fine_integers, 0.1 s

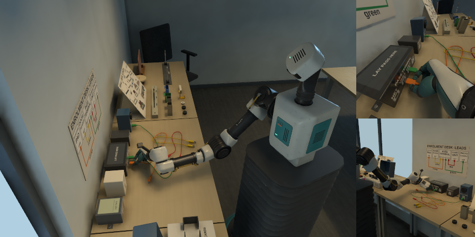R 634 -440 35, 63 -21 -75, -34 -94 -2, 5, tips 15 33 124, 16 61 125, 7 45 65, -10 42 58, -22 41 53. Base. Camera 841 603 1048, -34 -75 -58, -91 42 -1
63387,-44017,3487,28030,-4982,10692,474,1550,3296,12424,1618,6075,12517,683,4466,6519,-1006,4214,5781,-2190,4125,5253,0,0,0

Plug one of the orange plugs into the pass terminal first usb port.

63689,-44131,3489,28034,-4965,10701,0,1640,3959,12238,1702,5389,12324,680,4480,6523,-1009,4211,5750,-2155,4133,5245,16,-7,4
